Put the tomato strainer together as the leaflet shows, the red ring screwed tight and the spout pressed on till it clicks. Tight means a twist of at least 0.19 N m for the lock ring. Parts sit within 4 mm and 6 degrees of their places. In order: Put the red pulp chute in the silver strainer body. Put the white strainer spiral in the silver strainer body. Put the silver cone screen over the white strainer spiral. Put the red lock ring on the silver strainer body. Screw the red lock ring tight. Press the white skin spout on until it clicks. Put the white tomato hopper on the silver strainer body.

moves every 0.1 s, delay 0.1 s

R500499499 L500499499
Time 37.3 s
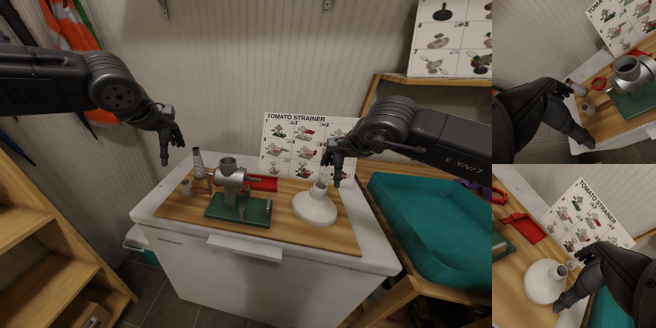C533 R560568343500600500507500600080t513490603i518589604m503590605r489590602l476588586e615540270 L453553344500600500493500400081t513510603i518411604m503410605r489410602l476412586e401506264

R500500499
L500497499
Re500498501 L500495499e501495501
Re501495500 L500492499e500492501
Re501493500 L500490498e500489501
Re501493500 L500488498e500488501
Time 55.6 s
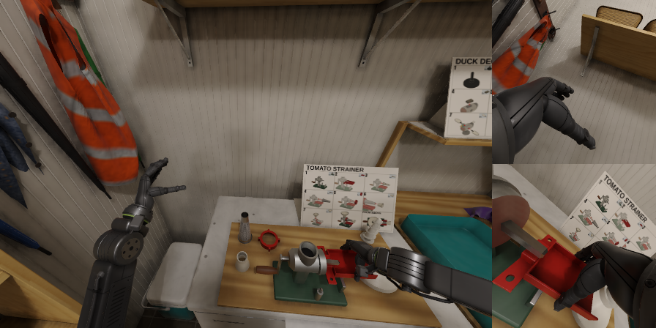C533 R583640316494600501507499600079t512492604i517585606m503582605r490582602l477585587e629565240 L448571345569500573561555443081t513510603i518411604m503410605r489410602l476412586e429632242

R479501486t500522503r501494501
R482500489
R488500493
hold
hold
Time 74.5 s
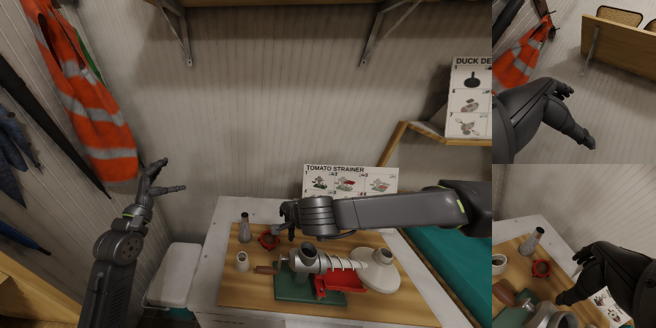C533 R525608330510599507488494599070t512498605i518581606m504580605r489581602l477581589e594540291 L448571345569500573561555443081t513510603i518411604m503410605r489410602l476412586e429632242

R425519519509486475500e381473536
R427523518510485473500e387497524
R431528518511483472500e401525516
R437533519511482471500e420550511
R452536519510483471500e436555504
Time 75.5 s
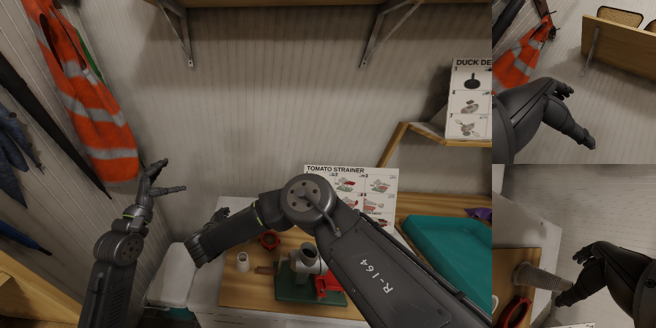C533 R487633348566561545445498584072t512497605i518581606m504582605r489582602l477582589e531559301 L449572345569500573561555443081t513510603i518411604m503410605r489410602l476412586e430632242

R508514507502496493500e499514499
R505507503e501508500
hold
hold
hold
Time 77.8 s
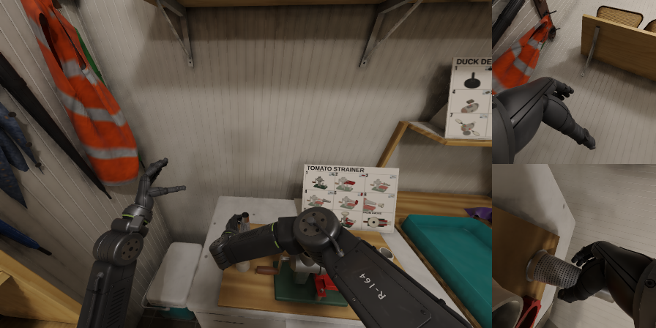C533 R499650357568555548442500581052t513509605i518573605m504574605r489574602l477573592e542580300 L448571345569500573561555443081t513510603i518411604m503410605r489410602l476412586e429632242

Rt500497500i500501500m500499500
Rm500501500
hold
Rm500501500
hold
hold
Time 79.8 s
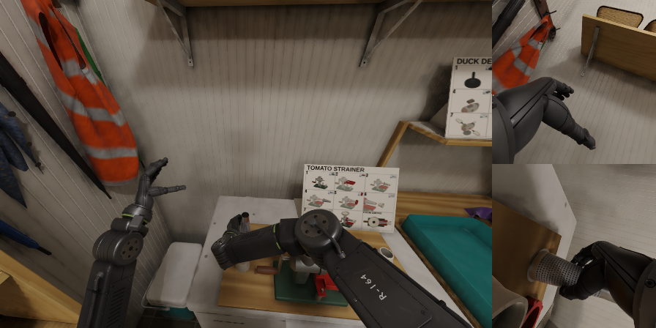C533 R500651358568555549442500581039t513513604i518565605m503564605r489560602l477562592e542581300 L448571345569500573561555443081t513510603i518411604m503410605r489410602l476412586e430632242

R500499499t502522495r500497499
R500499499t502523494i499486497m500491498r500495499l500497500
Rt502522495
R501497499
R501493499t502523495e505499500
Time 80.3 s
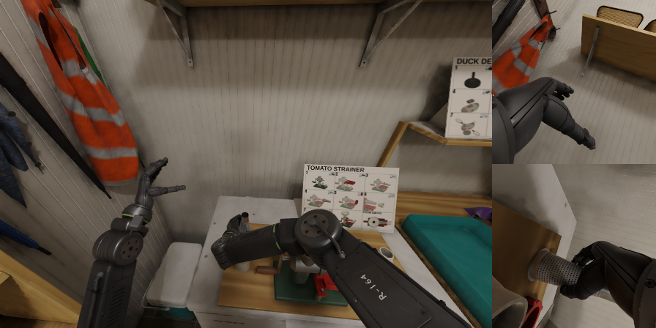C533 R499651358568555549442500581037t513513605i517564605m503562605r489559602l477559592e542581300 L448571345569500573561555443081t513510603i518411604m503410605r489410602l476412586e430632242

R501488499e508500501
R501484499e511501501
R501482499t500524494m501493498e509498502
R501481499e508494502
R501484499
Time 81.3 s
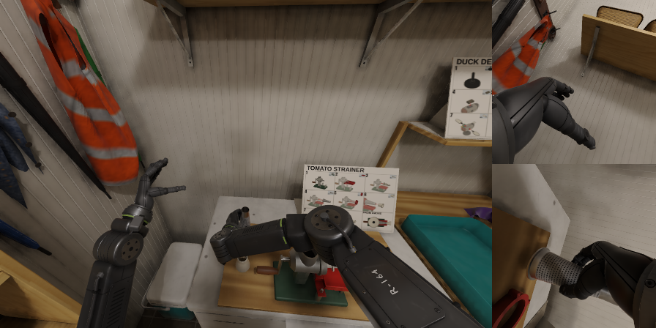C533 R499643358568555549442500581037t514513605i517565605m503562605r489558602l477559592e547579301 L448572345569500573561555443081t513510603i518411604m503410605r489410602l476412586e429632242

R513488496496503505500e511480506
R522483495494505507500e518468508
R529482495493507509500e523464507
R538480496490509512500e536461504
R547479497487511515500t498523494i501487498r501497499e549467500
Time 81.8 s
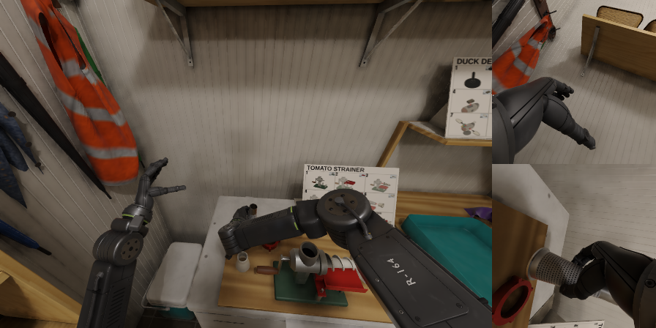C533 R509637356564567538448501585037t514513605i517564605m503562605r489558602l477559592e556566304 L448572345569500573561555443081t513510603i518411604m503410605r489410602l476412586e430632242

R558477497484513519500e563466494 Le501501503
R566476497482515522500e573471485
R572475498481516524500e577474476
R574476498480516525500
R575478497480516525500t501524495i499488498r500497499
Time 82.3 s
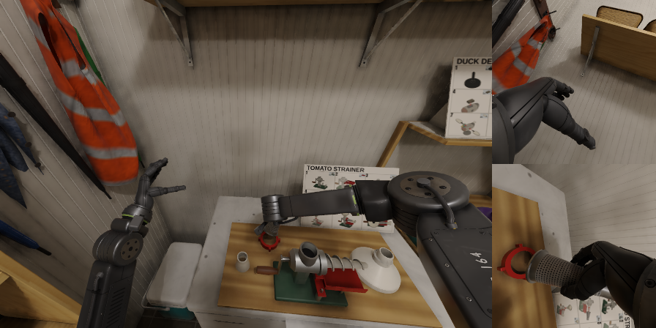C533 R536627354543590505466511593037t511513604i519564605m504562605r490559602l477559592e587553297 L448571345569500573561555443081t513510603i518411604m503410605r489410602l476412586e429632242

R575479496480516524500
R575481493481516523500
R574482489482516522500t502524494
R573484484482516521500
R572487478482516519500
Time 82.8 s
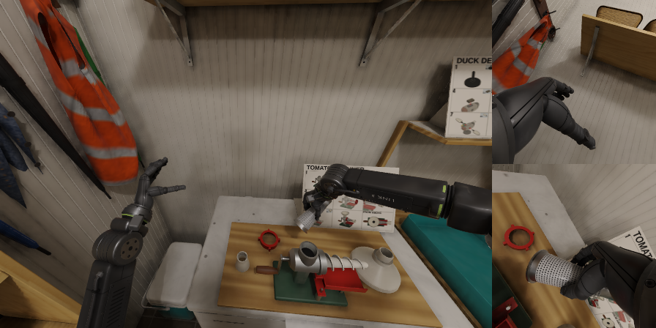C533 R568619350506596471482530594037t512513604i518564605m504562605r489559602l477559592e610552279 L448571345569500573561555443081t513510603i518411604m503410605r489410602l476412586e429632242

R570489473483516518500
R568491467484515516500e525505465
R565494461485514513500e522501465
R561496456486514511500e520501465
R557499452486514509500e518503464
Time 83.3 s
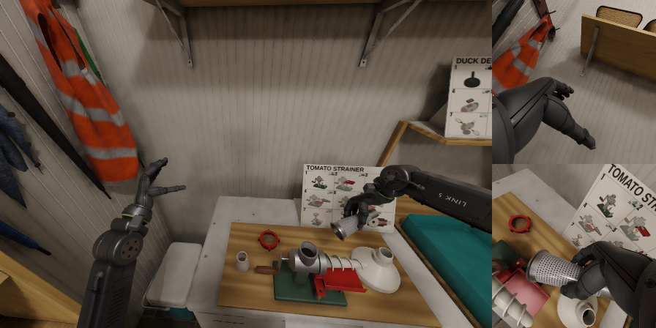C533 R597616335476584452494548587037t512513604i518564606m504563605r489559602l477559592e622555263 L448571345569500573561555443081t513510603i518411604m503410605r489410602l476412586e429632242

R553503449486514509500
R546509450485514510500t502524494
R536515454484515512500
R522520464485514512500
R508522475487512511500
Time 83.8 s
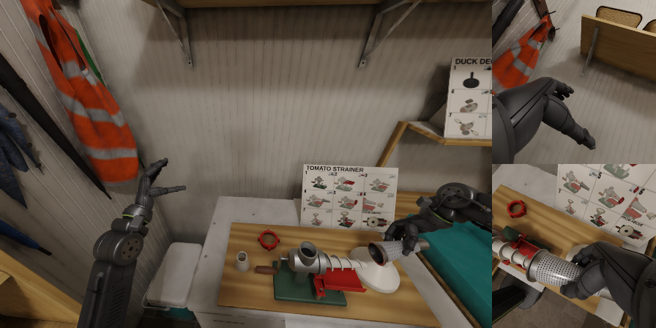C533 R615621315451566443502566575037t513513604i518564606m504562605r489559602l477559592e627559250 L448571345569500573561555443081t513510603i518411604m503410605r489410602l476412586e429632242

R497521485489510509500
R491520491491508508500
R489517495494506506500
R490514497496505505500
R493508498
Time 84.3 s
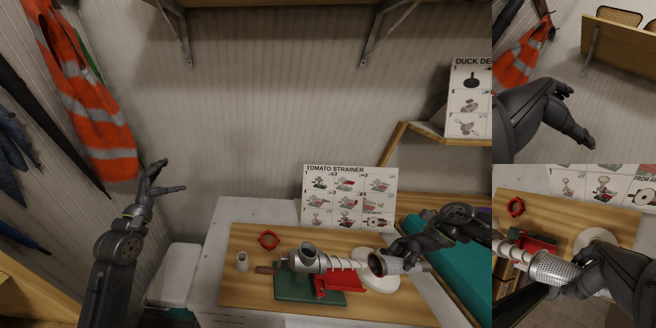C533 R612629310437552442502576565037t513513604i518564606m504563605r489559602l477559592e627562251 L448572345569500573561555443081t513510603i518411604m503410605r489410602l476412586e429632242

hold
hold
R498499499
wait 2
R499499499499500500500
R497498499499501499500
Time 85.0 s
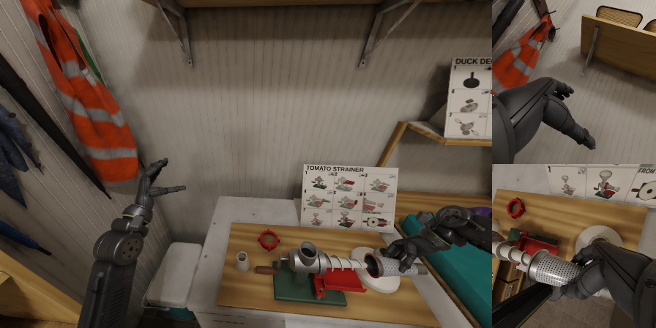C533 R611630310435550442502576565037t513513604i518564606m504563605r489559602l477559592e626563252 L448572345569500573561555443081t513510603i518411604m503410605r489410602l476412586e429632242

R493498499500502498500
R488498500
R485499500500501498500
R480499500t502523494i499487497m500493498
R475499501
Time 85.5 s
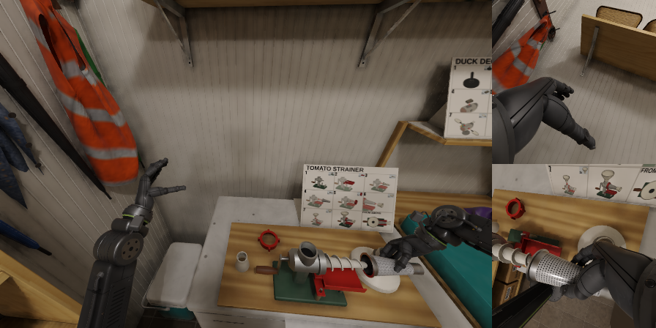C533 R606630311436552443505577564037t513513604i518564605m503562605r489559602l477559592e627562251 L448572345569500573561555443081t513510603i518411604m503410605r489410602l476412586e429632242

R471499502
R467498502e499497505
R464498502e499495504
R463499501
R464499501
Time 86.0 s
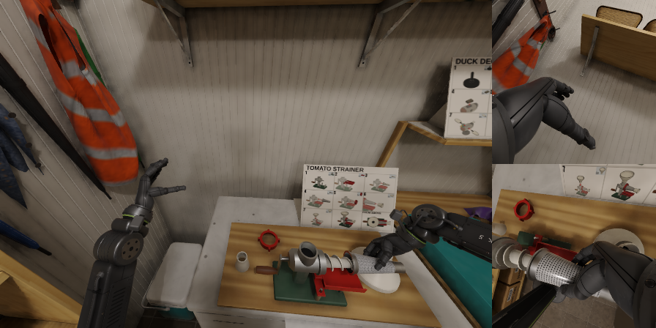C533 R592630312436552443505577564037t514514604i517565605m503562605r489558602l477559592e626561252 L448571345569500573561555443081t513510603i518411604m503410605r489410602l476412586e429632242

R465499501
R469499501
R474499501
R479499501
R483499500t500523495
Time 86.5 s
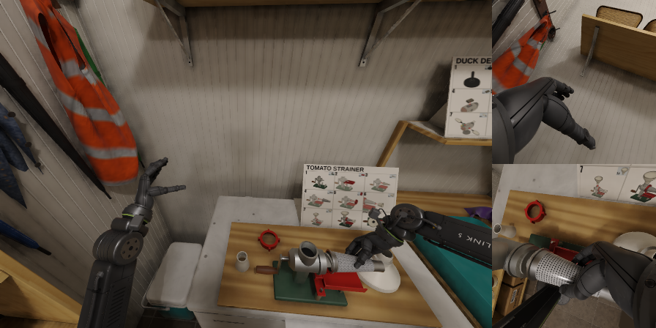C533 R579630313436552443505577564037t514514604i517565605m503562605r489558602l477559592e625560255 L448571345569500573561555443081t513510603i518411604m503410605r489410602l476412586e429632243

R487499500
R490499500
R493499500
hold
hold
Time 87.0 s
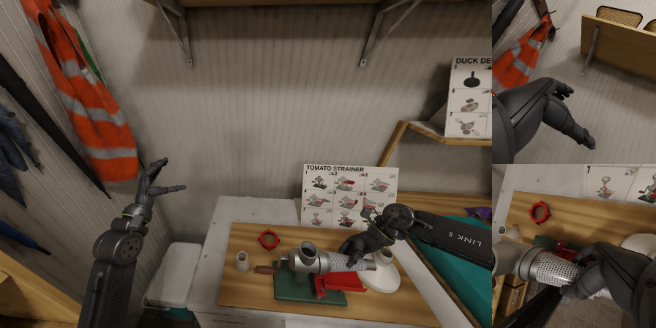C533 R575630313436551443505577564038t512513604i517564605m503562605r489559602l477559592e625561256 L448571345569500573561555443081t513510603i518411604m503410605r489410602l476412586e429632242

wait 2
Rt501512498i500493499m500496499r500499500
Rt501500500i500499500m500499500r500499500
Rt500499500i500501500m500501500r500501500l500501500
Rt500499500i500502500m500502500r500502500l500502500
Rt500499500i500502500m500502500r500503500l500503500
Rt500498500i500503500m500503500r500503500l500504500
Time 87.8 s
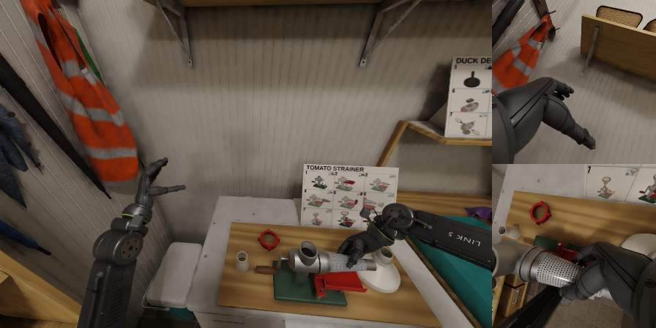C533 R575630313436552443505577564043t512511604i517567605m503565605r489561602l477560592e625561256 L448571345569500573561555443081t513510603i518411604m503410605r489410602l476412586e429632242

R499499499t500493500i500508500m500508500r500511500l500513500
Rt500492500i500509500m500510500r500513500l500516499
Ri500506500r500511500
hold
Rt501499500
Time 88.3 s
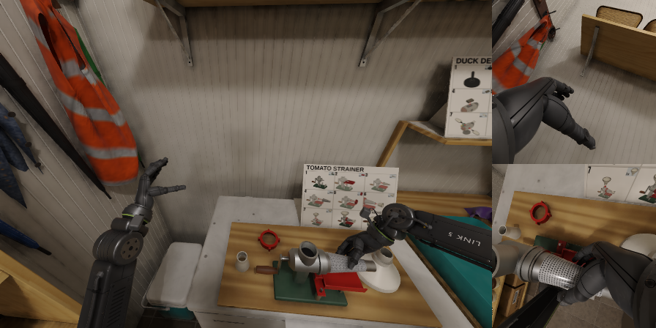C533 R575630313436552443505577564061t512502604i517576605m503576605r489576602l477578591e625561256 L448571345569500573561555443081t513510603i518411604m503410605r489410602l476412586e429632243

hold
R500497501t500501500
R502494505
R504489510
R505486514
R505484516499502500500
R506484517496505500500
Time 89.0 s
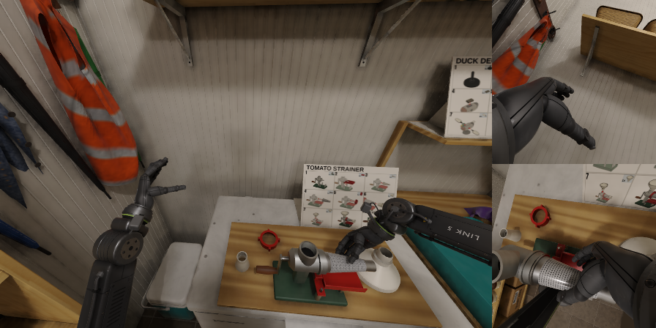C533 R577626317436551443505577564060t512503604i517576605m503576605r489576602l477578591e624560259 L448571345569500573561555443081t513510603i518411604m503410605r489410602l476412586e429632243

R506484518491510500500
R505485519485515501500
R503486520481520502500e489496523
R501487521478524502500e488496523
R498487521477526503500t500498500i500502500m501502500r500503500l500502499e488498522
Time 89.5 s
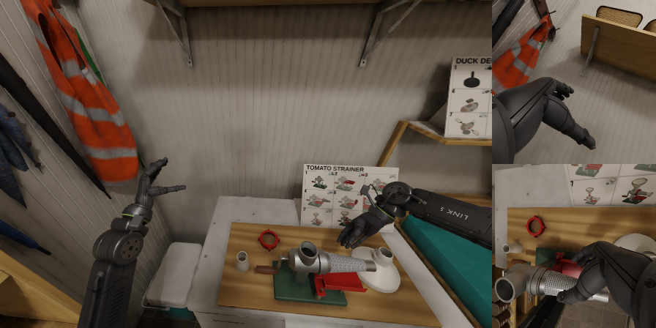C533 R579619326423539449515588545060t512503604i517576605m503576605r489576602l477578591e620558267 L448571345569500573561555443081t513510603i518411604m503410605r489410602l476412586e429632242

R495489519477527503500e488500519
R491491517477527504500t500495500i500504500m500505500r500505500l500503499e490501516
R488493515477528505500l500501500e492501513
R486495514477528506500t500495500i500504500m500504500r500504500l500503499
R483496513478528506500i500504500m500503500l500503499
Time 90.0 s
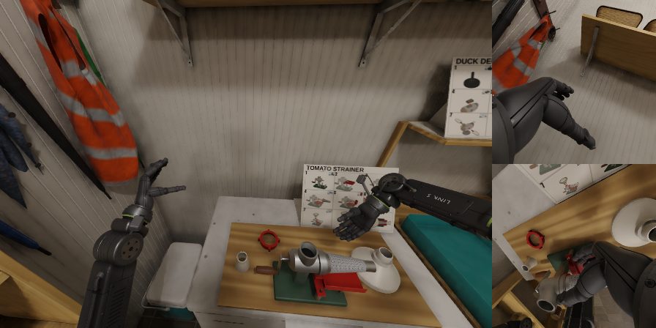C533 R575615336405520475520598503069t512498604i517580605m503581605r489581602l477581590e615558273 L448571345569500573561555443081t513510603i518411604m503410605r489410602l476412586e429632242

R481498511478528506500t500496500i500505500m500505500r500504500l500504498
R477499510478529506500
R475501509477529506500t500496499i500503499m500505500r501505500l499504498
R473503509477528506500t500497499i500502499l499504498
R471506508476527505500t500495498i500505498m500505499r500505499l500504497
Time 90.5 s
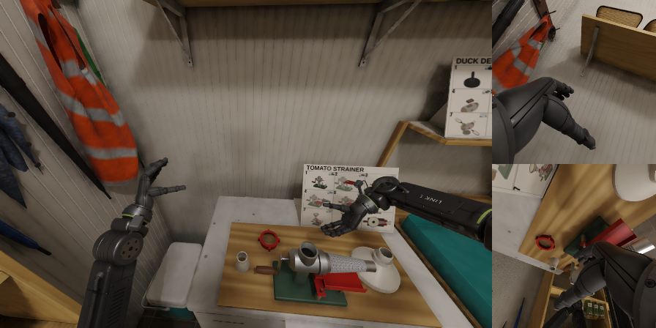C533 R566614342401508514503593463080t512492604i517586605m503587605r489587602l477585587e615560274 L448571345569500573561555443081t513510603i518411604m503410605r489410602l476412586e429632242

R468508508475526504500t501495498m500504499r500504499l500503498
R465511508473525503500t500497499m500502499e490498513
R462515508472523503500t500495498i500505498m500505498r500505497l499508495
R459519508471522502500t500494497i500506497m500506497r500506496l500507495
R455523507470520501500i500505497m500506497
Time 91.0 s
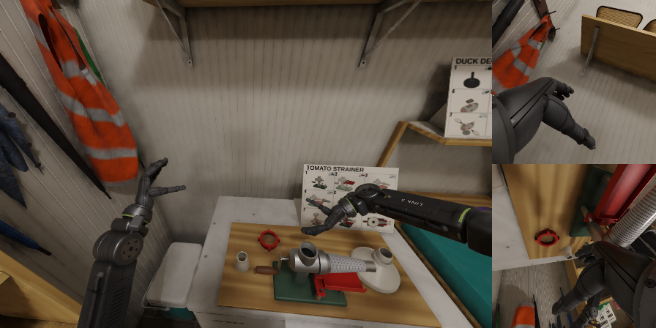C533 R551620348413516547477570433080t513486601i517593602m503593603r490594600l476590584e610561279 L448571345569500573561555443081t513510603i518411604m503410605r489410602l476412586e429632242

R455526507469519501500t500497498r500503498l500503498
R457529506469519501500l499503498
R462531505469520501500l499503498
R467532503470521501500
R474530502473521501500
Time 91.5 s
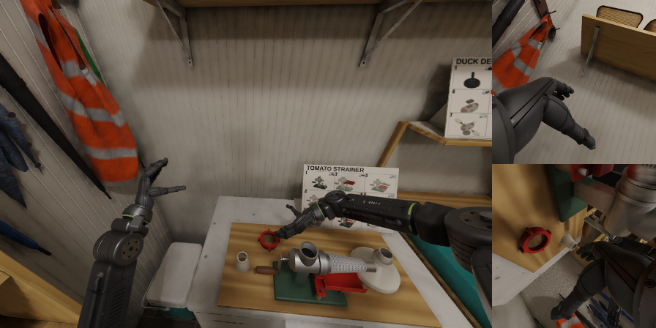C533 R533633352429540558452532418080t513482599i517597600m503598601r489598597l476595581e598566290 L448572345569500573561555443081t513510603i518411604m503410605r489410602l476412586e429632242

R481528501476520500500
R487524501480518500500e484509508
R492521500484515500500
R495516500488512500500
R497513499490510500500
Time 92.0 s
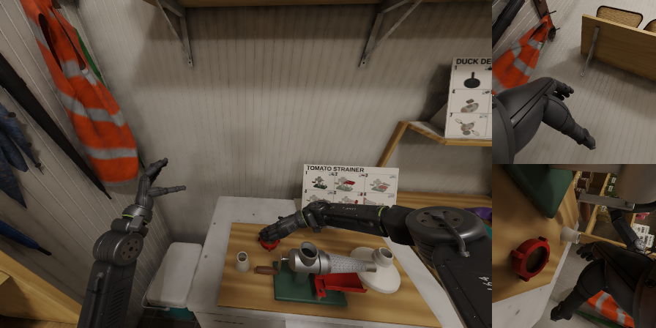C533 R526645353445560558430506429080t513482599i517597600m503598601r489598597l476595580e592571293 L448572345569500573561555443081t513510603i518411604m503410605r489410602l476412586e429632242

R499509499493508500500
hold
hold
hold
R500500499500500500500
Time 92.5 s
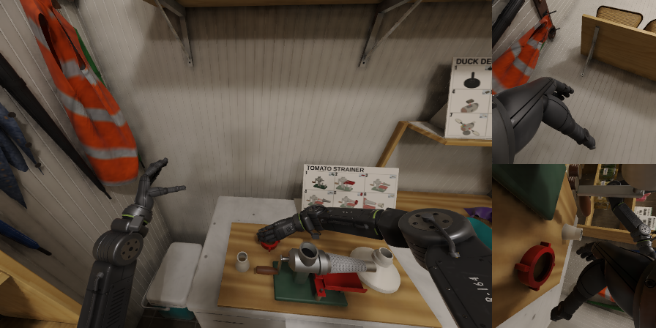C533 R526649353450564558424500435080t513482599i517597600m503598601r489598597l476595580e591572293 L448572345569500573561555443081t513510603i518411604m503410605r489410602l476412586e429632242

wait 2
R500507499t500501500i500499500m500499500r500499501l500499501
R501516498500499500500t500502501l500498501
R501524498t500505502i500497501m500498500r500498502
R500527499t500501501i500499501m500498501
R500526499t500502501m500499500r500498501l500499501
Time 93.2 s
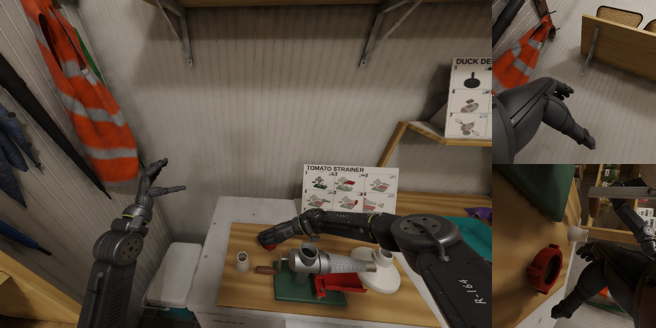C533 R526656353449564557425499434080t513485600i517595601m503596601r490596599l476593581e588578293 L448572345569500573561555443081t513510603i518411604m503410605r489410602l476412586e429632242

R500522498t500509503i500496501m500497501
R500517498t500500499i500499500m500501500
R500513499t500505502i500496502m500499501
R500508499t500495499i500502500m500500501
Rt500501500m500499500
